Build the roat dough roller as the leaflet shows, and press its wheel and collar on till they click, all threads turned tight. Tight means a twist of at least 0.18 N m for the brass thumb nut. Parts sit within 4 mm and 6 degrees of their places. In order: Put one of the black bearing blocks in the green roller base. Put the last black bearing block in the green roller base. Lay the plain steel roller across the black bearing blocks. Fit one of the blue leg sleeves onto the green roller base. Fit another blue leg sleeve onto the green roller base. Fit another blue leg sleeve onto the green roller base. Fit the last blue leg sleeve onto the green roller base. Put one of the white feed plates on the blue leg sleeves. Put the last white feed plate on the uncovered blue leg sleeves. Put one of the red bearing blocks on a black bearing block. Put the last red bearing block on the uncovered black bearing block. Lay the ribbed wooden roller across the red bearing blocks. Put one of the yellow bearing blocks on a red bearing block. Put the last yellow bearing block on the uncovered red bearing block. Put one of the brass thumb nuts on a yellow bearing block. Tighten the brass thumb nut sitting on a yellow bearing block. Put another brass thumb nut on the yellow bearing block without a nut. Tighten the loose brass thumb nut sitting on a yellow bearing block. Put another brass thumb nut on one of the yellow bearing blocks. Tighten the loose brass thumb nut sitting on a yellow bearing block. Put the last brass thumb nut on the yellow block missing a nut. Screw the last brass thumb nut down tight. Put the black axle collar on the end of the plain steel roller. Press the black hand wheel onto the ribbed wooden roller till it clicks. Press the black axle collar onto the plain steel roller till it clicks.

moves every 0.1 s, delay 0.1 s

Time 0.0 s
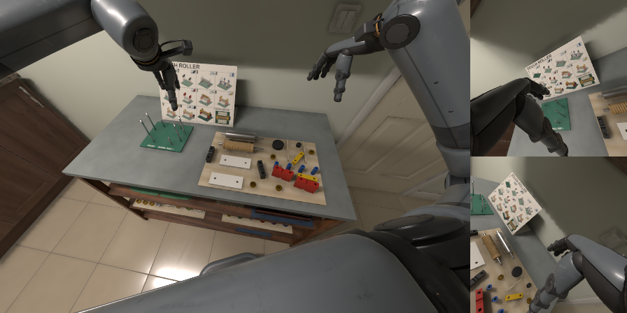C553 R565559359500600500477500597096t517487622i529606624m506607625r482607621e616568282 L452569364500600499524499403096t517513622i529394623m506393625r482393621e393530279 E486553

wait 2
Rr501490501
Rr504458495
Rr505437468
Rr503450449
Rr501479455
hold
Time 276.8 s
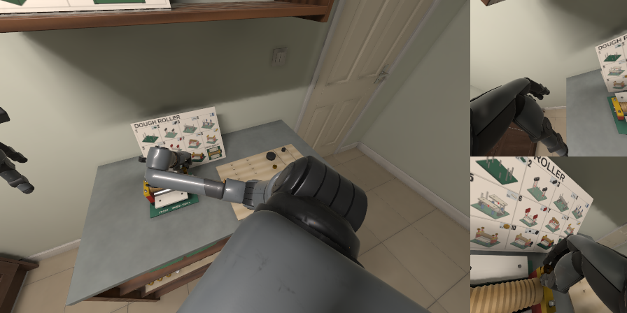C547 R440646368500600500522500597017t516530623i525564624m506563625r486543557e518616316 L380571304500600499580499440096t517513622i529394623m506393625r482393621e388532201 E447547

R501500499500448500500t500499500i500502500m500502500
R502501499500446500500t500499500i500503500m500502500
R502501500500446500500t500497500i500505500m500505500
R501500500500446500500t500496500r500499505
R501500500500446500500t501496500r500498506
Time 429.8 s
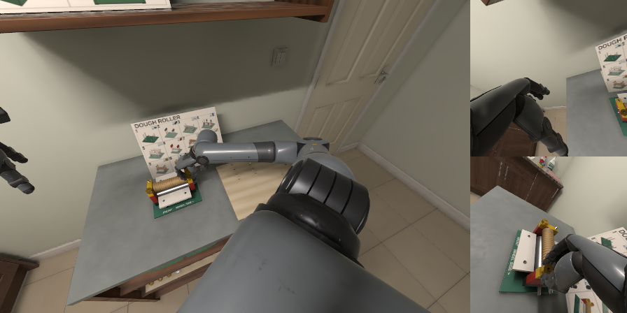C547 R448645357500600499401500511016t517531623i525563625m506564625r487540559e559590335 L380572304500600499580499440096t517513622i529394623m506393625r482393621e388532201 E447547

R500499499501554500500
R500499499501555500500r500501498
R500499500500554500500
R500499500500554499500e454528480
R500499500500554499500
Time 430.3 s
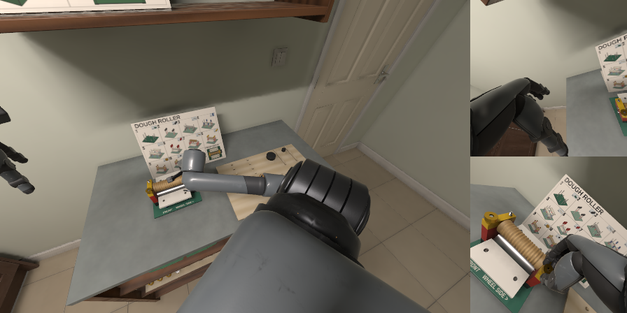C547 R448645357499600499455500589016t517531623i525563625m506563624r487542557e549612318 L380572304500600499580499440096t517513622i529394623m506393625r482393621e388532201 E447547

R500499500500554499500
R500498499500543498500
R500498498500522498500t501519494m500491496r500501500
hold
R501498498500500500500
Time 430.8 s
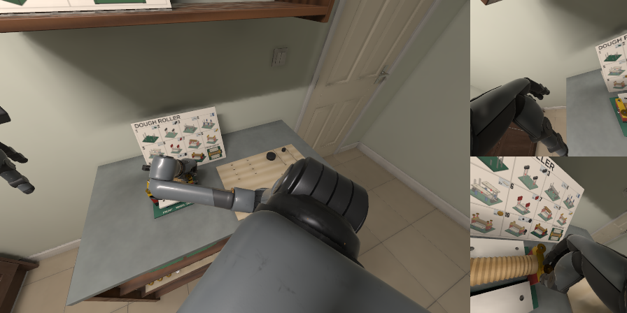C547 R449646356500600499533501594016t517531623i525563625m506563624r486542556e526620310 L380572304500600499580499440096t517513622i529394623m506393625r482393621e388532201 E447547

hold
R501499499500498500500t501510497i500494498m500494498
R501499499500495500500t500501500i500499500m500499500e506498505
R501499499500484500500t500499500i500501500m500501500e518496509
R501499499500465500500t500499500i500501500m500501500
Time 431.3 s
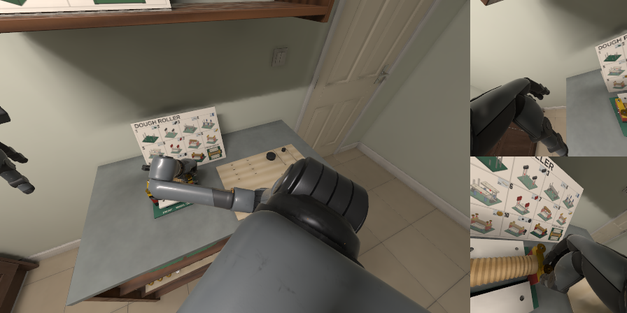C547 R448646357499600500531501595017t517530623i525564625m506564625r486543556e526620310 L380572304500600499580499440096t517513622i529394623m506393625r482393621e388532201 E447547

R502499499500452500500t500498500i500502500m500502500
R502500499500447500500t500498500i500502500m500502500e553480520
R501500499500446501500t499495499i500505499m500504499r500499503
R501499499500446501500t500496500r500499505
R501499500500446501500i500503499m500502500r500499505
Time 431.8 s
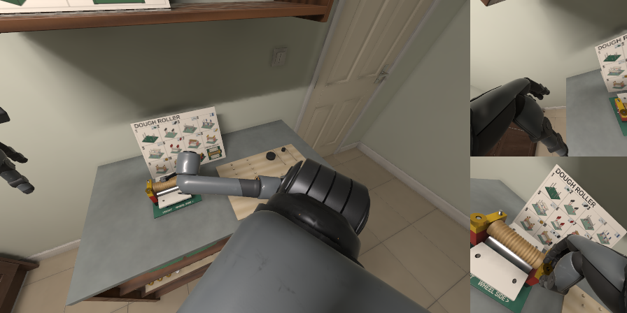C547 R448645357500600500442500581027t517525623i526569625m506568624r487542558e553608322 L380571304500600499580499440096t517513622i529394623m506393625r482393621e388532201 E447547

R500499500500446501500i500501500r500499505
R500499501500448501500i500499500r500499505
R500499502500449501500r500499504
R500499502499451500500
R500499503499452500500e478481520
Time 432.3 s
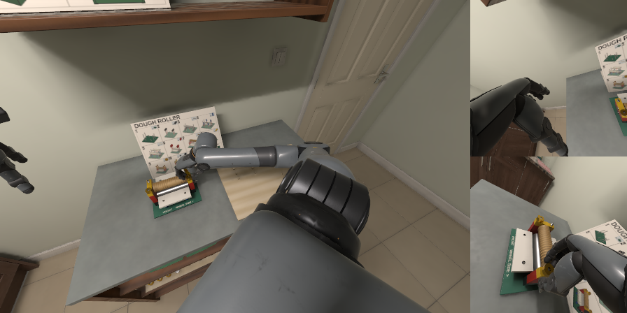C547 R448645356501600501400501496030t517524623i526570624m506569625r487541566e557585339 L380571304500600499580499440096t517513622i529394623m506393625r482393621e388532201 E447547

R499498502499451501500
R498498500499449501500
R499498500500447501500
R499499500500446500500
R498499500500446500500
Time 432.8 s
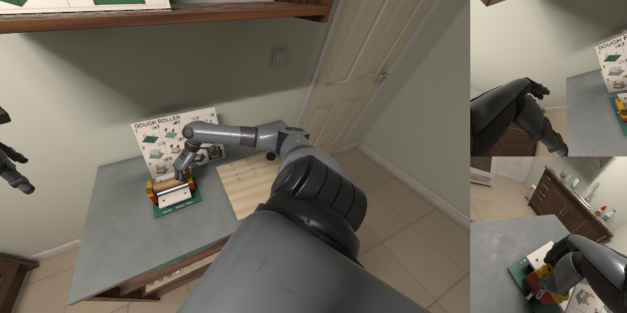C547 R448645357499600501437500422029t517524623i526570624m506569625r487540566e542585344 L380572304500600499580499440096t517513622i529394623m506393625r482393621e388532201 E447547

R498499500500446500500
R499499500500450499500
R499498500500468499500
hold
hold
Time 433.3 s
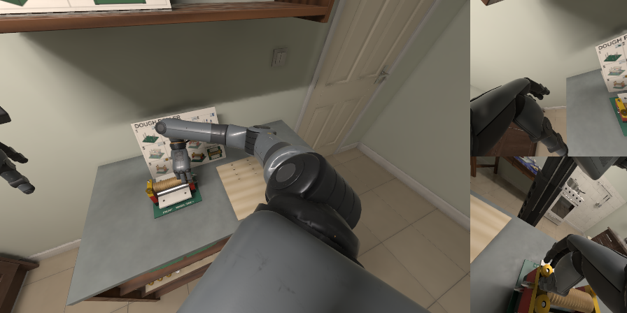C547 R448645357499600499519500402029t517524623i526570624m506569625r487540566e519584346 L380572304500600499580499440096t517513622i529394623m506393625r482393621e388532201 E447547

hold
hold
hold
R500500500500503500500t500505500i500496500m500495500
R500500500500509500500t500511500i499490500
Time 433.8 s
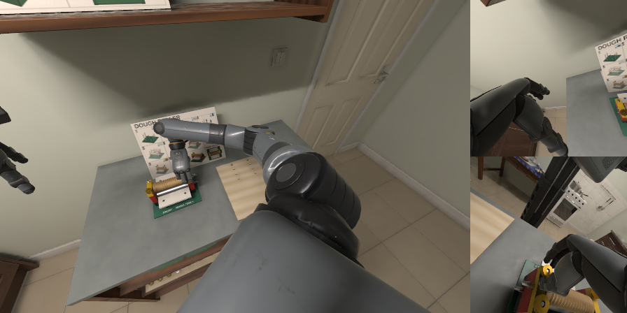C547 R448645357499600500521500402029t517524623i526570624m506569625r487540566e518584346 L380572304500600499580499440096t517513622i529394623m506393625r482393621e388532201 E447547

R501500500500526500500m500495500
R501500500500543500500t500498500i500496500m500495500e539501501
R502500499499552500500t500502499i500499499m500499499
R501500500499553500500t501510497i500496499m500496498r500500499
R501500501500554500500t502518495i499492498m500492496r500500497
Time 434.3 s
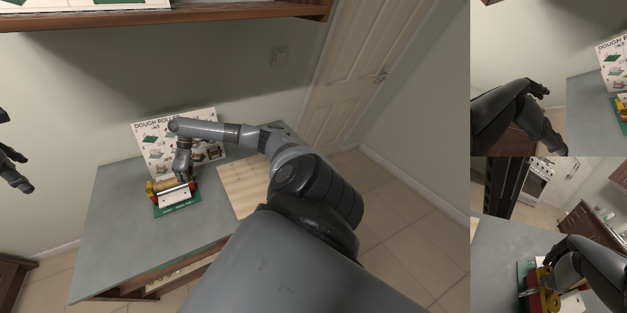C547 R448645356500600500464500407019t517528624i525563625m506564625r487540566e533585346 L380571304500600499580499440096t517513622i529394623m506393625r482393621e388532201 E447547

R501500500500553501500t503521493i499489496m500488495
R501500500500551501500r500500497
R500500500500549500500t502519494r500500497e532509482
R500500499500549500500e524523476
R500499499501549501500i499489497r500500497
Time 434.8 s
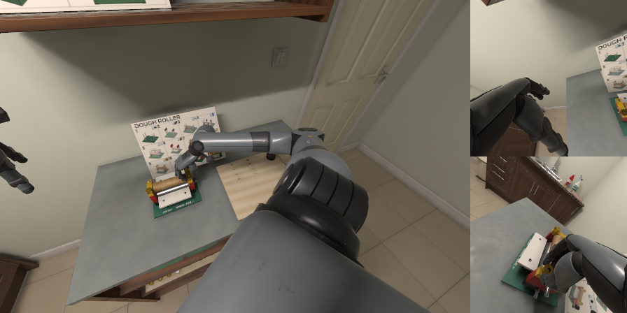C547 R448645357501600500403500477016t516531623i525563624m506564624r487541562e556585339 L380571304500600499580499440096t517513622i529394623m506393625r482393621e388532201 E447547

R499499500501550501500
R499499500501552500500t503519494r500501497
R500499500501553500500
R500500500501554499500
R500499500500554499500r500501499
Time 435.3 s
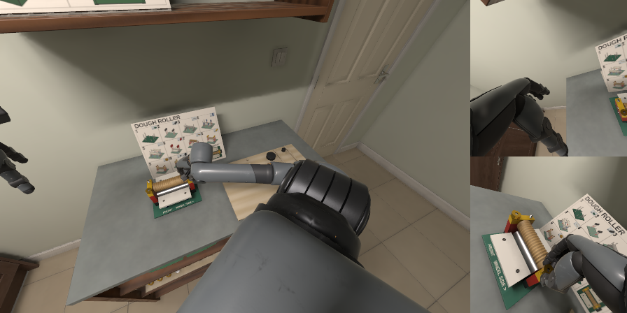C547 R448645357499600500426500567016t516532623i525563625m506564625r487541558e556605324 L380572304500600499580499440096t517513622i529394623m506393625r482393621e388532201 E447547

R500499500500554499500
R501500501500554499500
R501499500500553499500e444515483
R501499499501539499500
R501499499501518499500
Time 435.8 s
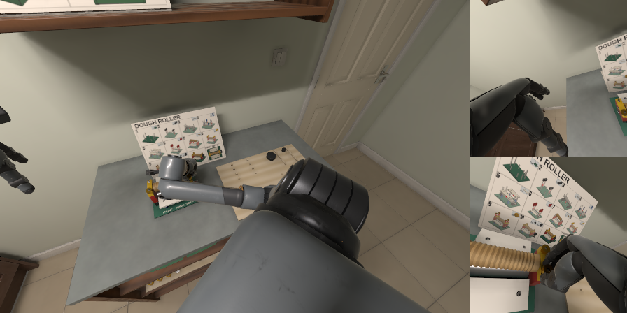C547 R448646357498600499518501598016t517531623i525563625m506564624r487542557e530619312 L380572304500600499580499440096t517513622i529394623m506393625r482393621e388532201 E447547

hold
hold
Rt502518494m500491496
R501499499500497499500t501509498i500495499m500495499
R502499499500491499500t499500500i500501500m500500501
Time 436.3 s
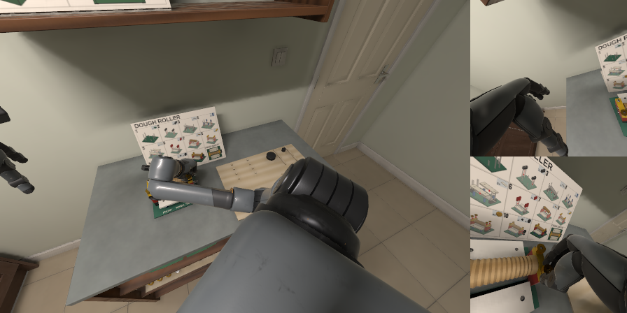C547 R448645356499600500533500594016t517531623i525563625m506564624r487542557e525620310 L380572304500600499580499440096t517513622i529394623m506393625r482393621e388532201 E447547

R502500499499473500500t500499500m500501500
R502500499499455500500t499499500i500501500m500501499e548489516
R502500499500447500500t500498500i500502500m500502499
R502500499500445501500t500497500i500503500m500503500
R501500499500445501500t500495499i500504499m500504500r500499504e547469523
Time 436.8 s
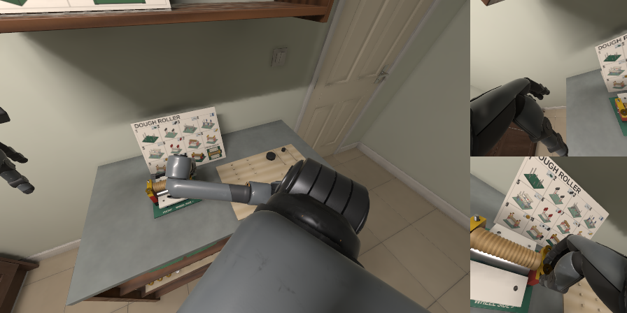C547 R448645357500600500477500597021t517528624i525566625m506566624r486542557e542616316 L380571304500600499580499440096t517513622i529394623m506393625r482393621e388532201 E447547

R500499499500445501500t500496500i500504499r500498506
R500499499500446501500r500498506
R500499500500446501500i500501500r500499505
R500499500500447501500i500499500r500500504
R501499501500450501500e493460530
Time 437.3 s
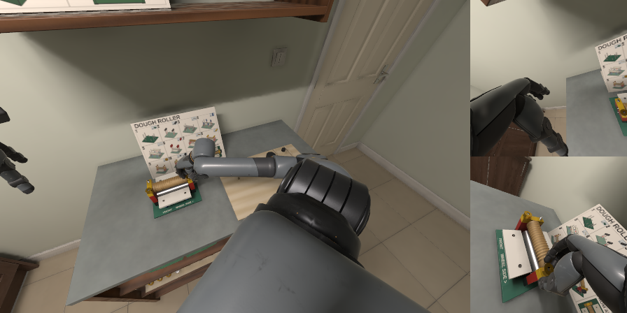C547 R448645357501600501405501532030t517523624i526571624m506570624r487540564e559595331 L380571304500600500580499440096t517513622i529394623m506393625r482393621e388532201 E447547

R500499502499451501500
R499498501499451501500
R499498500500450501500
R499498500500447501500
R498498500499446500500
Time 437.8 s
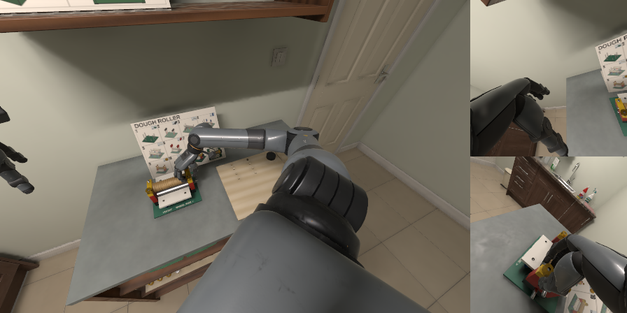C547 R448645357500600501418501443030t517523624i526570624m506569624r487540566e549584343 L380571304500600499580499440096t517513622i529394623m506393625r482393621e388532201 E447547

R498498500499446500500
R498499500500446500500
R498499500500446500500
R499499499500460500500
R499499500500481500500
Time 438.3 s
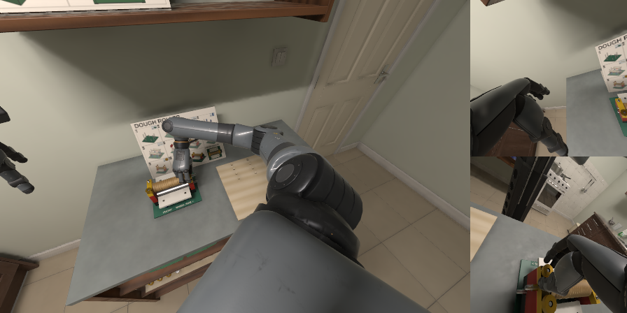C547 R448645357499600500504500400030t517523624i526570624m506570624r487540566e522585346 L380571304500600499580499440096t517513622i529394623m506393625r482393621e388532201 E447547

hold
hold
R501500500
hold
R500500499500501500500t500504500i500498500m500497500
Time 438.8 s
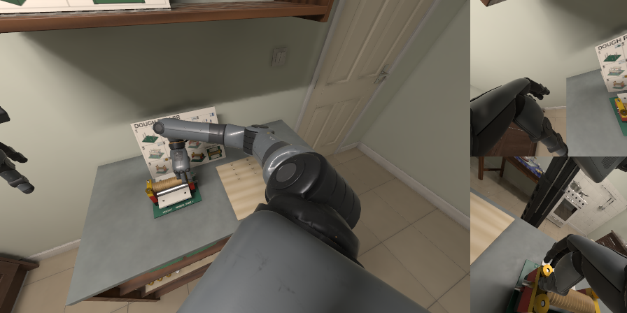C547 R448645357499600500521500402030t517523624i526570624m506570624r487540566e518584346 L380571304500600499580499440096t517513622i529394623m506393625r482393621e388532201 E447547

R500500499500503500500t500510500i499492500m500491500
R500500500500510500500t500503500i500497501m500498500
R501500500500528500500t500506498i500499500m500499499r500500499
R501500499500545500500t501513496i500497499m500497498r500500497
R502500499499552500500t502520493i499493497m500492496e550501497
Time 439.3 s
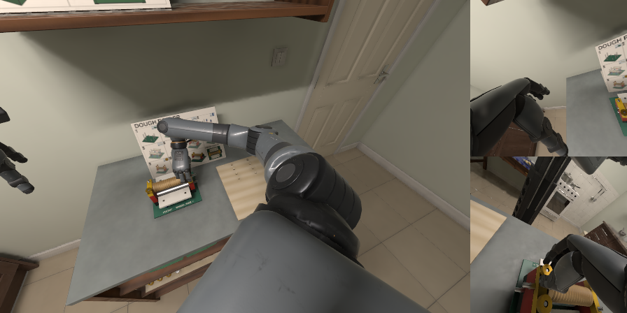C547 R448645357500600500500500400021t517528624i525566625m506565624r487540566e523585346 L380571304500600499580499440096t517513622i529394623m506393625r482393621e388532201 E447547

R502499499499553501500r500500497
R501499498500554501500t503518494i499492497m500491497r500500497
R501499498500553500500t503517495i499491498r500500497
R501499498500551500500r500500497
R500499498500549501500r500500497e533509482
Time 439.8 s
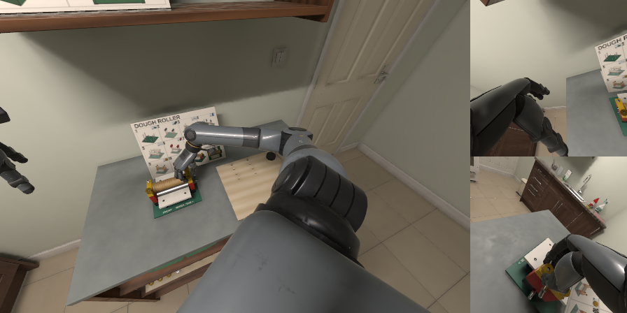C547 R448645357500600500416501445016t516532622i525565624m506564624r487540561e549584342 L380572304500600499580499440096t517513622i529394623m506393625r482393621e388532201 E447547

R500499498500549501500e525523476
R499499498500549501500
R499499498500550501500t504517494r500501499e504540469
R499499498501552500500
R499499499501554500500
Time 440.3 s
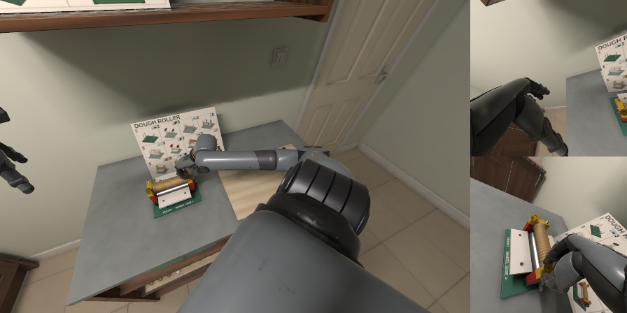C547 R448645357500600499406500535016t516532623i525565624m506564624r487541558e559596330 L380571304500600499580499440096t517513622i529394623m506393625r482393621e388532201 E447547

R499499499501554500500r500501499
R498499500500554500500
R499499500500554500500e451526480
R499499500500554499500
R499499500500553499500
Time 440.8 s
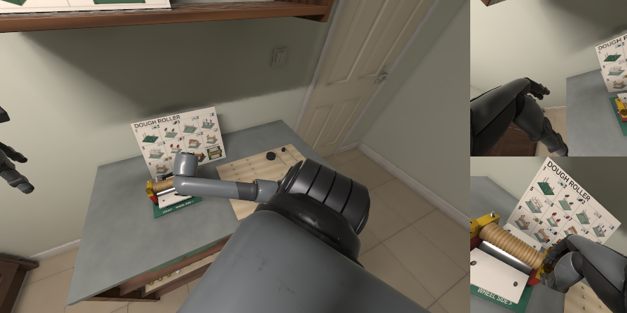C547 R448645357499600499479501598016t517532623i525565624m506564624r487542557e542616315 L380571304500600499580499440096t517513622i529394623m506393625r482393621e388532201 E447547

R499498500501538499500
R499498500501516499500
R500498500
hold
R500498500500500499500
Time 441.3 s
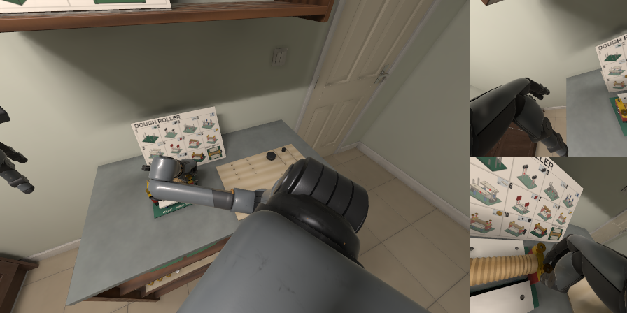C547 R448646356499600500533501594016t517532623i525565624m506563624r487542557e525620309 L380571304500600499580499440096t517513622i529394623m506393625r482393621e388532201 E447547

hold
Rt502511497i500494498m500495498
R501499500500497500500t500503500i500499500m500499500
R501499500500488500500t500499500i500501500m500501500e514497507
R501499500500470500500t500499500i500502500m500501500
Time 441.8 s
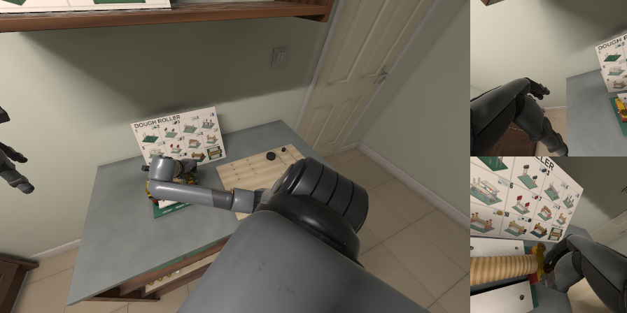C547 R448646356500600500531500595017t517531623i525565624m506564624r487542557e525620310 L380571304500600499580499440096t517513622i529394623m506393625r482393621e388532201 E447547

R501500500500454501500t500499500i500502500m500502500
R502500499500448501500t500499500i500503500m500502500e554481519
R502500499500447500500t500498499i500502500m500503499
R501500500500446500500m500502500
R501500500500446501500t500497500r500499504
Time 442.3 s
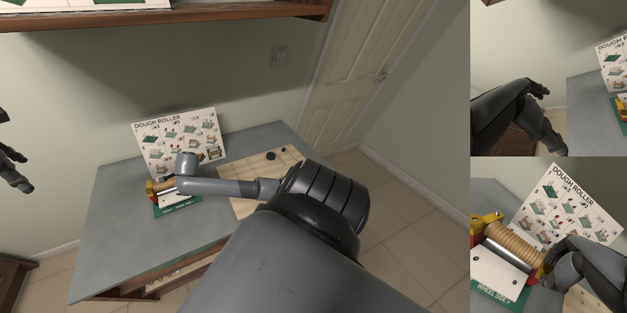C547 R448645357500600500454500589023t517528623i525569625m506567624r487542557e548612319 L380571304500600499580499440096t517513622i529394623m506393625r482393621e388532201 E447547

R501500500499446501500m500501501r500499505
R501500500499447501500t500498501r500499505
R501499501499449501500i500501500m500501500r500499505
R501499502500451500500t500499500r500499504
R500499503500452500500e479478522
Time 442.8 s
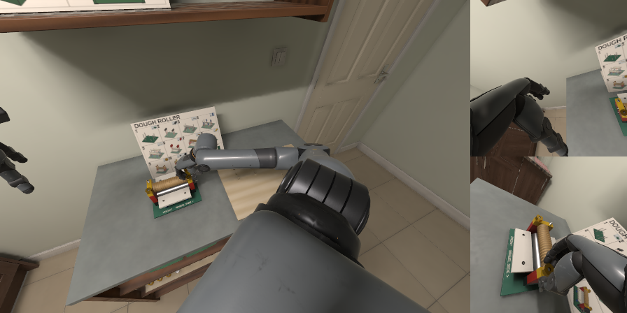C547 R448645356500600501400500508028t517525624i526569625m506569625r487541563e559590335 L380571304500600499580499440096t517513622i529394623m506393625r482393621e388532201 E447547

R499499502499452500500r500500502
R498499500498450501500
R499499500499447501500
R499499499499446500500
R499499500500446499500
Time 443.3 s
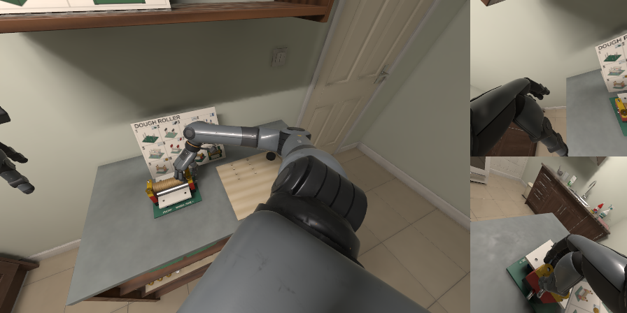C547 R448646357499600501434500425029t517524623i526570625m506570624r487540566e543585344 L380572304500600499580499440096t517513622i529394623m506393625r482393621e388532201 E447547

R498499500500446499500
R498499499500448499500
R499499499500464499500
R500499499500485499500
hold
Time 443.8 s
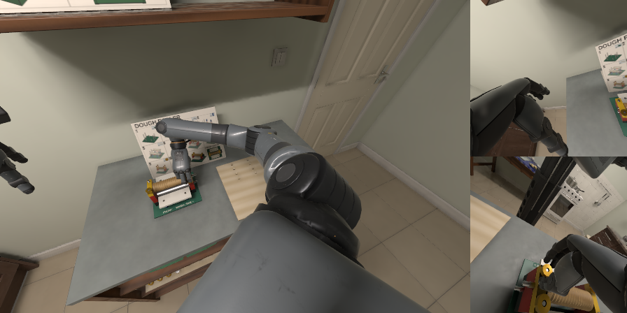C547 R448645357499600500518500402029t517524623i526570625m506570624r487540566e520584346 L380572304500600499580499440096t517513622i529394623m506393625r482393621e388532201 E447547

hold
hold
hold
R500500500500503500500t500504500i500496500m500496500
R500500500500509500500t500509500i499490500m500490500
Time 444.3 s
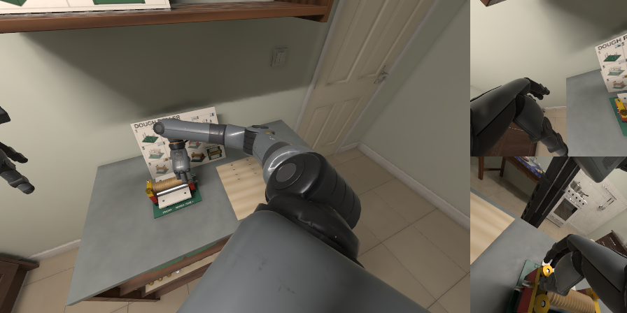C547 R448645357499600500521500402029t517524623i526570625m506570624r487540566e518584346 L380572304500600499580499440096t517513622i529394623m506393625r482393621e388532201 E447547

R501500500500526500500t500502500i500499500m500499500
R502500499500544500500t500508498i500497499m500498499r500500498e539502501
R502500499499552500500t502516495i500494497m500495497r500500497
R501499499499554501500t502519494i499492498m500492497r500500497
R501499499500554501500m500492497r500500497
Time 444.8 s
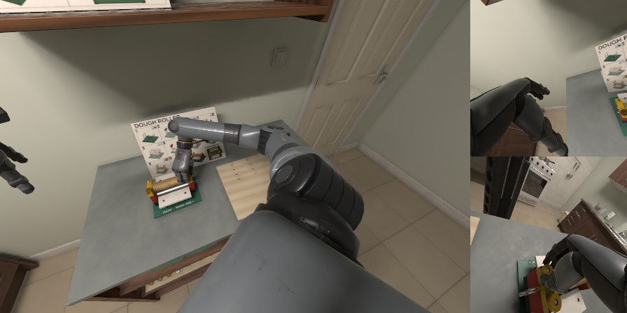C547 R448645357500600500464500407017t516531623i525564624m506565624r487540565e533585345 L380571304500600499580499440096t517513622i529394623m506393625r482393621e388532201 E447547

R501499499500553500500i499491498m500490497r500500497
R501499499500551500500m500490496r500500497
R500500498500549501500r500500497e533509482
R500499499500549501500t503516495e525522476
R500499499500549501500r500501498
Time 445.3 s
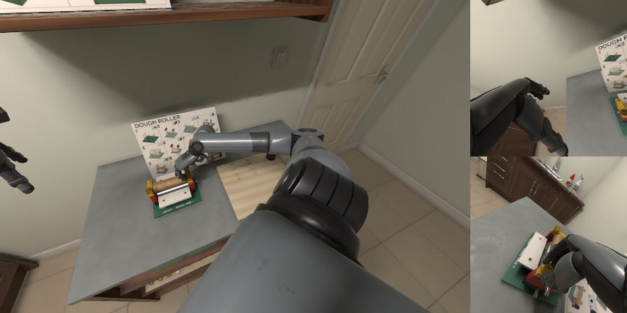C547 R448645357501600500403501477016t516532623i525564624m506564624r487540560e556585339 L380571304500600499580499440096t517513622i529394623m506393625r482393621e388532201 E447547

R499499499501550501500
R499499499501552500500
R499499499500554500500r500501498
R499499500500554500500
R500498500501554500500
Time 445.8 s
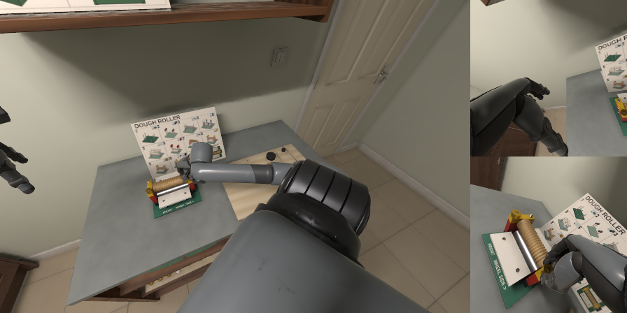C547 R448646357500600499426500567016t517532623i525564624m506564624r487541558e555605324 L380572304500600499580499440096t517513622i529394623m506393625r482393621e388532201 E447547

R500498500501554499500
R499499500500554499500
R500498500500553499500e444515483
R500498499501539499500
R500498499501518499500
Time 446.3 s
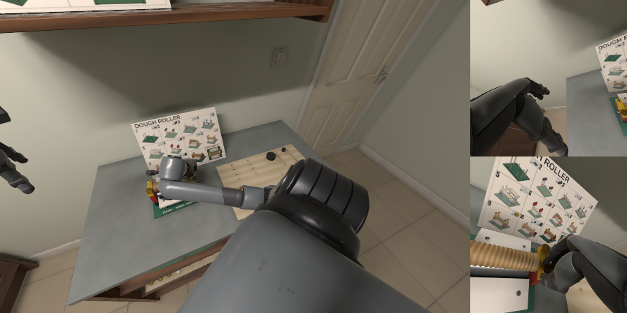C547 R448646357499600499518501598016t517531623i525564625m506564624r487542556e530619311 L380572304500600499580499440096t517513622i529394623m506393625r482393621e388532201 E447547

hold
hold
R501498499500499500500m500493497r500501500
R501499499500497500500t500508498i500496499m500496499
R501499500500491500500t499500500i500501500m500499500r500499500
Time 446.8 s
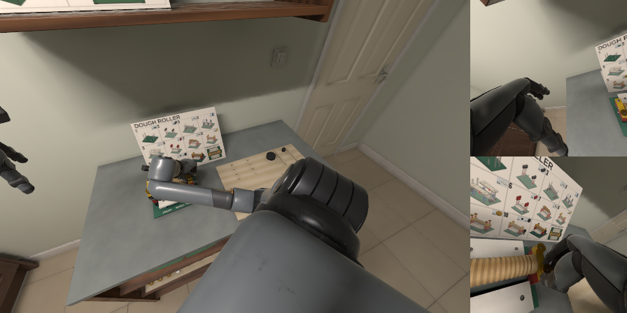C547 R448646356500600500533500594016t517532623i525564625m506564624r486542556e525620310 L380572304500600499580499440096t517513622i529394623m506393625r482393621e388532201 E447547

R502499500500473500500t500499500m500501500r500499500
R502499500500456500500t500499500i500502500m500502500e547489517
R502499499500448500500t500498500i500502500m500502500
R502500499500446500500t500498500i500503500m500503500
R501500500500446501500t500498500
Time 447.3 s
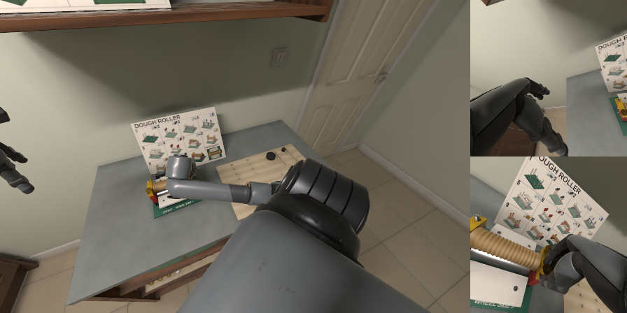C547 R448645357500600500477500597022t517528623i525567625m506566624r487542556e542616316 L380571304500600500580499440096t517513622i529394623m506393625r482393621e388532201 E447547

R500500500499446501500i500502500m500501500e538463526
R500499499499446501500t500498500i500501500r500500501
R501499500500447501500m500501500r500499505
R501499501500448501500t500498500r500499505
R501500502499450500500r500499506e492461531
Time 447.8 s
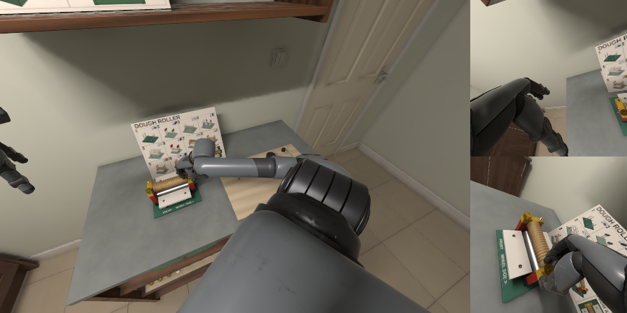C547 R448645357500600501405500532027t517526623i526570625m506568624r487541558e559596330 L380572304500600499580499440096t517513622i529394623m506393625r482393621e388532201 E447547

R500499502499451500500
R499498501499451501500r500500503
R499498501499450501500r500500502
R499499500499448501500r500500502
R499499500499447500500
